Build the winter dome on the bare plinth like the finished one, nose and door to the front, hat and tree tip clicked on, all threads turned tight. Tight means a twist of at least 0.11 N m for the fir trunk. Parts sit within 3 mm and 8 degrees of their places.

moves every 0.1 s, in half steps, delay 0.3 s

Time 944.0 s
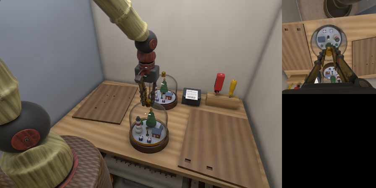C533 R505605398503600508408500538024e444469340

R500500500502500499500
R501504502
R500508500
R499508498
R497510497
R497508497
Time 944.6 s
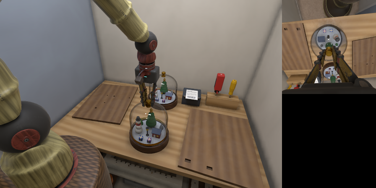C533 R505606398503600509408500538024e444469340

hold
hold
hold
R499498498500500500510
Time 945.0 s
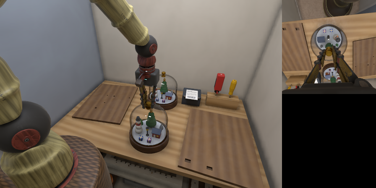C533 R505609398503600509408500538024e446470341

R499498498500500500509
hold
hold
hold
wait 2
